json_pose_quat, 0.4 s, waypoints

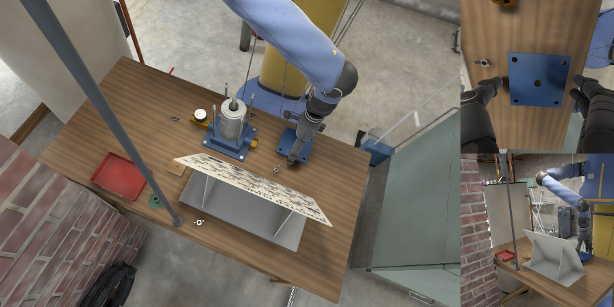R 630 160 48, 0 0 -100, -100 1 0, 134, tips 0 -79 176, 15 78 178, -15 78 178. Base. Camera 1148 63 900, -40 -11 -91, -39 92 6
{"arm": {"position": [0.630, 0.160, 0.048], "rotation": [0.002, 0.703, -0.711, -0.001], "gripper": 0.134, "thumb": [0.000, -0.079, 0.176], "index": [0.015, 0.078, 0.178], "middle": [-0.015, 0.078, 0.178]}, "base": [0.000, 0.000, 0.000]}

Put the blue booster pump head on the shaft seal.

{"arm": {"position": [0.629, 0.162, 0.028], "rotation": [0.001, 0.703, -0.711, 0.000], "gripper": 0.135, "thumb": [0.000, -0.080, 0.176], "middle": [-0.015, 0.077, 0.178]}}
